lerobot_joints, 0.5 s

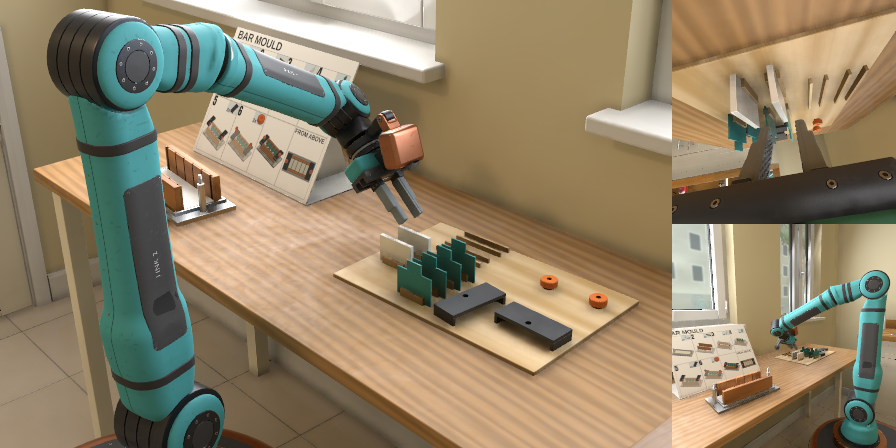R joints -26 -7 125 -48 79 118, 534 48 868, 19 -71 -67, 97 26 0, 28. Camera -245 -1209 1561, 41 80 -43, 88 -47 -3
{"j1.pos": -25.6, "j2.pos": -7.3, "j3.pos": 125.0, "j4.pos": -47.7, "j5.pos": 78.9, "j6.pos": 117.7, "grip.pos": 25}

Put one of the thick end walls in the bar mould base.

{"j1.pos": -23.6, "j2.pos": -6.3, "j3.pos": 127.8, "j4.pos": -49.1, "j5.pos": 75.1, "j6.pos": 119.4, "grip.pos": 25}
